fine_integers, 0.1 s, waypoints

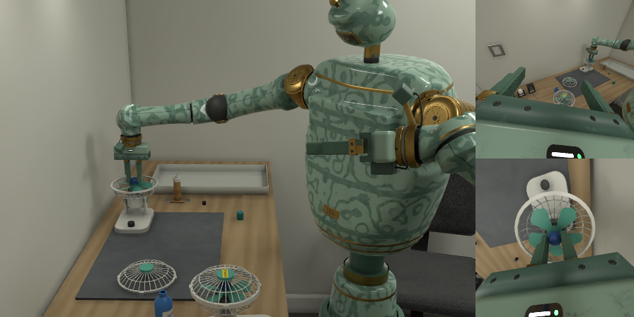R 421 -652 953, 0 0 -100, 82 -57 0, 24. L 434 286 1307, 46 -87 -17, -88 -41 -24, 110. Camera 1042 944 1579, -51 -80 -31, -84 54 0
42148,-65226,95288,-27807,-14596,34,2429,43446,28645,130657,16267,-12811,15879,11000

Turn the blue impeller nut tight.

42125,-65219,95140,-29584,-10528,36,1863,43447,28638,130649,16421,-12704,15978,11000
